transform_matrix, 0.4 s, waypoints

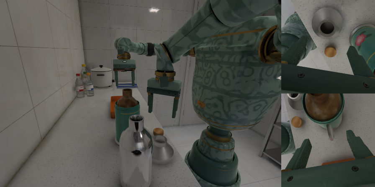R 526 -99 255, 1 46 -89, 100 -1 0, 70. L 412 123 197, 1 1 -100, 80 -60 0, 80. Base. Camera 585 541 412, -20 -93 -31, -98 21 2
right matrix: 0.007 1.000 0.009 0.526 0.888 -0.010 0.459 -0.099 0.459 0.005 -0.888 0.255; gripper: 0.070
left matrix: 0.598 0.802 0.009 0.412 0.802 -0.598 0.006 0.123 0.010 0.004 -1.000 0.197; gripper: 0.080
base: 0.000 0.000 0.000

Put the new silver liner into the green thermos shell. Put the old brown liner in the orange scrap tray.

right matrix: 0.011 1.000 0.000 0.526 0.984 -0.010 0.179 -0.049 0.179 -0.002 -0.984 0.293
left matrix: 0.600 0.800 0.010 0.450 0.800 -0.600 0.006 0.158 0.011 0.004 -1.000 0.267; gripper: 0.069
